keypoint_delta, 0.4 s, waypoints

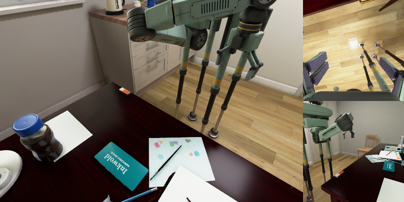R 305 301 517, 0 100 0, -57 0 82, 120. Camera 491, -1 65 76, 100 1 0

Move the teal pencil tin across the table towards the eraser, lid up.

R369516414453500473545501524
